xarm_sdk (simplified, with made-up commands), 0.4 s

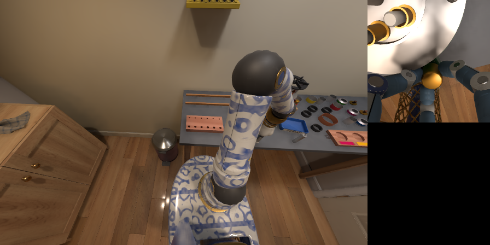R 306 -261 54, 1 -1 -100, -80 -60 0, 18, tips 0 -16 147, 22 8 149, -12 4 145. Base. Camera 11 147 671, 56 -3 -83, -5 -100 0
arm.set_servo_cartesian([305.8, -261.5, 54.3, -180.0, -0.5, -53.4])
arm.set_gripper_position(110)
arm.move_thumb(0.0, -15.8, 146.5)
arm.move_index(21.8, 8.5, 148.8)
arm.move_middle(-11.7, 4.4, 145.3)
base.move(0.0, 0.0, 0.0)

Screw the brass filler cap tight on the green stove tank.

arm.set_servo_cartesian([306.6, -262.7, 54.7, -180.1, -0.4, -54.2])
arm.set_gripper_position(42)
arm.move_thumb(0.0, -13.5, 143.1)
arm.move_index(0.3, 2.3, 136.0)
arm.move_middle(-17.9, 10.1, 146.3)
base.move(-0.1, 0.2, 0.0)
